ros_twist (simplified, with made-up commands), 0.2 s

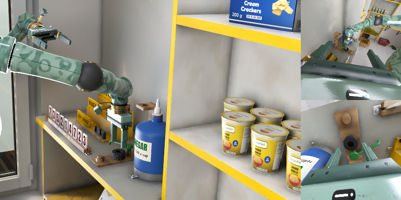R 543 -185 894, 0 -1 -100, 3 100 -1, 64. L 444 153 1219, 25 -93 -28, -97 -24 -5, 110. Base. Camera -298 -1544 1539, 56 78 -28, 82 -57 5

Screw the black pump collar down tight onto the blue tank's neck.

right_twist: {linear: {x: 0.001, y: -0.005, z: -0.051}, angular: {x: 0.00, y: 0.00, z: 0.00}}
right_gripper: {position: 0.064}
left_twist: {linear: {x: 0.000, y: 0.000, z: 0.000}, angular: {x: 0.00, y: 0.00, z: 0.00}}
left_gripper: {position: 0.110}
cmd_vel: {linear: {x: 0.000, y: 0.000}, angular: {z: 0.00}}
